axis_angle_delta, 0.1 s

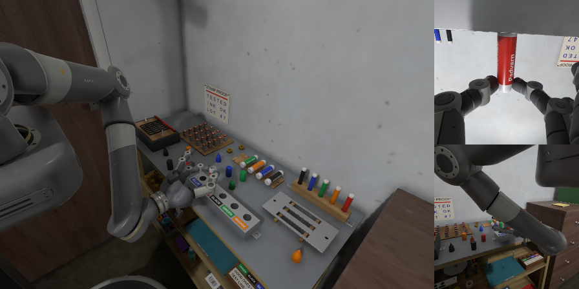R 493 -19 115, 100 4 0, -4 100 -1, 17, tips 0 -23 175, 30 100 175, 0 17 177, -30 100 175. Base. Camera 145 -430 584, 57 61 -55, 74 -67 2

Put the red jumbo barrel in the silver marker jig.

position: 0.0 -0.1 -0.4; gripper: 0.2; thumb: 0.0 1.8 -0.7; index: 0.0 0.0 0.0; middle: 0.0 -2.6 -1.3; ring: 0.0 0.0 0.0
base: 0.0 0.0 0.0
